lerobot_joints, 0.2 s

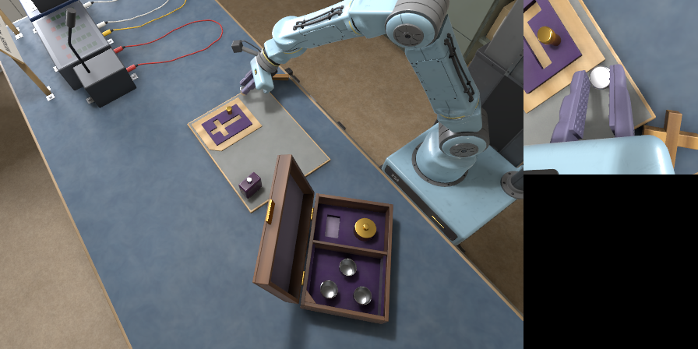R joints 45 27 -17 102 -96 -38 -83, 451 -468 57, 66 -27 -70, -40 -92 -1, 21. Torso joints 348. Camera 760 185 890, -20 -41 -89, -83 56 -7
{"j1.pos": 45.1, "j2.pos": 27.3, "j3.pos": -16.9, "j4.pos": 102.2, "j5.pos": -96.0, "j6.pos": -38.2, "j7.pos": -83.1, "grip.pos": 29, "t1.pos": 347.5}

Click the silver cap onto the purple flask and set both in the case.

{"j1.pos": 39.5, "j2.pos": 23.9, "j3.pos": -16.6, "j4.pos": 105.9, "j5.pos": -98.2, "j6.pos": -34.5, "j7.pos": -81.6, "grip.pos": 16, "t1.pos": 347.5}
